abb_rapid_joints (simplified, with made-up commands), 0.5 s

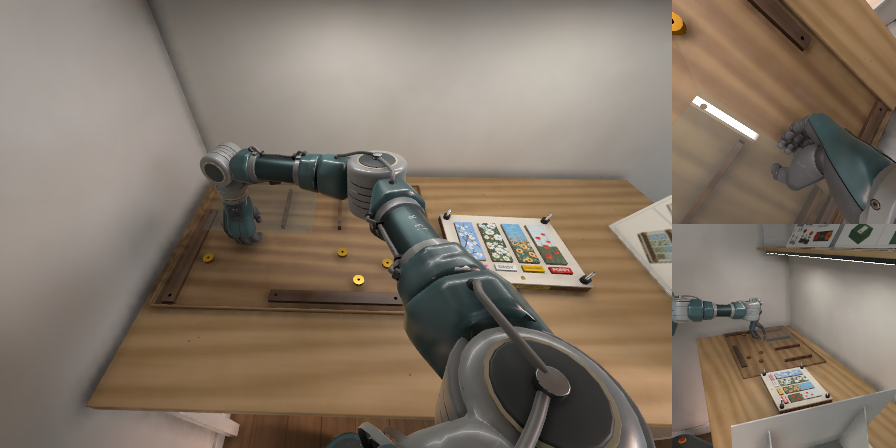R joints 79 31 -85 66 84 -86 -105, 640 -188 28, 43 -38 -82, -62 53 -57, 23, tips 15 28 124, 21 66 125, 4 65 125, -12 67 122, -28 69 109. Torso joints 637. Base. Head -38 46. Camera 117 -52 559, 55 -42 -72, -61 -79 0
MoveAbsJ [78.8,31.2,-85.5,66.2,83.5,-85.6,-104.5], v10, fine, tool0;
g_MoveTo 23.0;
Set_thumb [15.3,27.6,124.0];
Set_index [21.1,66.4,125.2];
Set_middle [4.1,64.8,125.4];
Set_ring [-12.2,67.4,121.8];
Set_little [-27.6,68.9,109.2];
Set_torso [637.1];
Set_base [0.0,0.0,0.0];
Set_head [-37.9,46.1];

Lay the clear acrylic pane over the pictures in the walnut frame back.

MoveAbsJ [80.8,33.6,-91.0,78.8,69.1,-81.8,-91.6], v150, fine, tool0;
g_MoveTo 24.8;
Set_thumb [15.4,27.4,124.0];
Set_index [21.1,66.7,125.3];
Set_middle [4.1,67.8,125.1];
Set_ring [-12.2,67.3,121.8];
Set_base [0.1,0.0,0.0];
